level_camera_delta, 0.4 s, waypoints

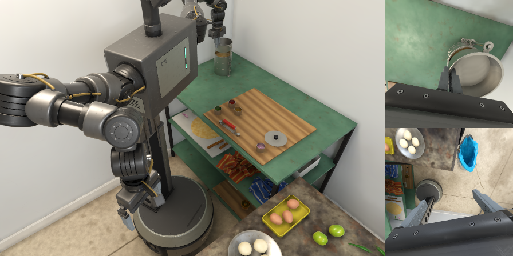R -159 698 408, 0 100 0, -52 0 -85, 110. L 126 935 1742, 0 100 0, 80 0 60, 4. Base. Camera 1163, -3 70 72, 100 4 0

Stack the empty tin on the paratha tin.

R500500500500500500500 L500536500500500500496 B500500500
